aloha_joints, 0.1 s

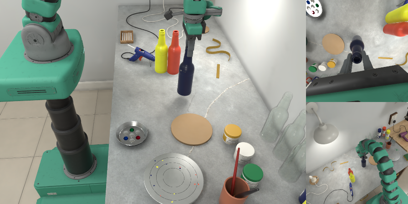R joints 6 11 2 23 -5 18 -5, 564 -73 241, -1 0 -100, 0 100 0, 28. Torso joints 407. Camera 366 -881 737, 6 73 -68, 100 -7 0
[0.096, 0.198, 0.041, 0.399, -0.089, 0.319, -0.089, 0.25, 0.407]

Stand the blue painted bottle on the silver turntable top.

[0.095, 0.194, 0.041, 0.396, -0.088, 0.327, -0.089, 0.00, 0.407]
